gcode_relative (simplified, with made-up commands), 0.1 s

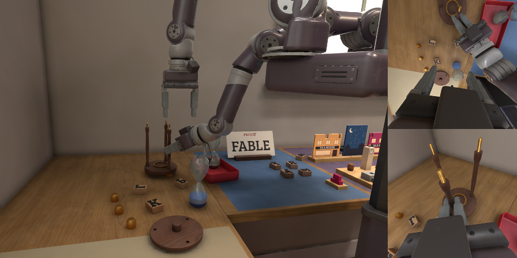R 475 249 106, 79 36 -50, 42 -91 -1, 12. L 343 297 262, 1 -1 -100, -39 -92 1, 74. Base. Camera -255 704 365, 77 -60 -21, -61 -79 3

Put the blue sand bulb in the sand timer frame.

T1 G91 G1 X0.0 Y0.0 Z0.0 A0.0 B0.0 C0.0 S0.0
T2 G91 G1 X-17.3 Y1.7 Z-13.1 A0.6 B0.2 C-0.7 S74.3
